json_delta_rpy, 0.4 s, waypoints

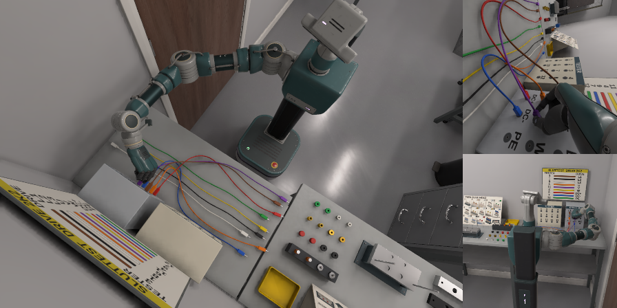R 710 -320 122, 68 2 -74, -2 100 0, 2, tips 13 34 124, 16 58 126, 7 45 63, -10 43 56, -22 42 51. Base. Camera 704 -1 1003, -28 -11 -95, -55 84 6

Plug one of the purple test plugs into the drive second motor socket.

{"arm": {"position": {"x": -2.2, "y": 0.3, "z": 0.7}, "rotation": {"roll": 0.0, "pitch": 0.1, "yaw": 0.1}, "grip": 0.10, "thumb": {"thumb_x": 0.8, "thumb_y": -6.3, "thumb_z": -0.1}, "index": {"index_x": -1.0, "index_y": 6.3, "index_z": -0.9}, "middle": {"middle_x": 0.0, "middle_y": 0.0, "middle_z": 2.0}, "ring": {"ring_x": 0.0, "ring_y": -1.0, "ring_z": 1.0}, "little": {"little_x": 0.7, "little_y": -0.8, "little_z": 0.4}}, "base": {"forward": -0.1, "left": 0.0, "turn_left": 0.0}}
